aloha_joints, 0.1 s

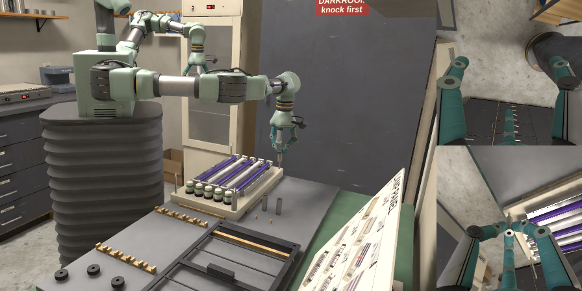R joints 90 20 -93 59 -121 105 10, 632 -157 969, 0 2 -100, -100 8 0, 10, tips 0 -13 146, 11 7 146, -12 6 146. L joints -20 126 24 113 -86 92 -84, 394 378 1141, 0 0 -100, 0 -100 0, 142, tips 0 82 147, 71 -41 147, -71 -41 147. Torso joints 399. Base. Camera 173 -1279 1359, 19 93 -30, 98 -19 2
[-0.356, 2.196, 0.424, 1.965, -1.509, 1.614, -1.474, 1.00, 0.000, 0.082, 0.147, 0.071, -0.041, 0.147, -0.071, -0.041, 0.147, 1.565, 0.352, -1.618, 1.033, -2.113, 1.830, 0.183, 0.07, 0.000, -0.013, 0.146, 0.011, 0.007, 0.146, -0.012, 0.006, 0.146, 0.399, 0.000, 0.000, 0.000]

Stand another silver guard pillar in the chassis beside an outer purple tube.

[-0.356, 2.196, 0.424, 1.965, -1.509, 1.614, -1.474, 1.00, 0.000, 0.082, 0.147, 0.071, -0.041, 0.147, -0.071, -0.041, 0.147, 1.553, 0.351, -1.617, 1.032, -2.115, 1.817, 0.188, 0.00, 0.000, -0.004, 0.142, 0.000, 0.002, 0.140, 0.000, -0.001, 0.139, 0.399, 0.000, 0.000, 0.000]
